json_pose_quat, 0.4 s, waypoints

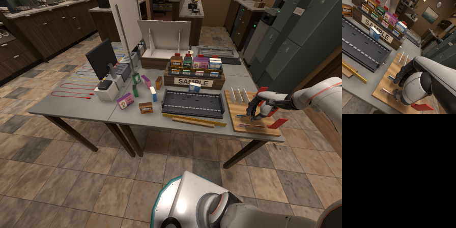R 533 -52 107, -1 1 -100, 96 29 -1, 16, tips 22 47 177, 34 85 178, 9 85 178, -14 57 94, -31 56 84. Base. Camera 10 188 582, 58 26 -77, 41 -91 0
{"arm": {"position": [0.533, -0.052, 0.107], "rotation": [0.008, -0.595, -0.803, -0.001], "gripper": 0.016, "thumb": [0.022, 0.047, 0.177], "index": [0.034, 0.085, 0.178], "middle": [0.009, 0.085, 0.178], "ring": [-0.014, 0.057, 0.094], "little": [-0.031, 0.056, 0.084]}, "base": [0.000, 0.000, 0.000]}

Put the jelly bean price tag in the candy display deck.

{"arm": {"position": [0.530, -0.055, 0.023], "rotation": [-0.003, -0.595, -0.804, -0.005], "gripper": 0.017, "middle": [0.009, 0.086, 0.178], "little": [-0.030, 0.056, 0.084]}}
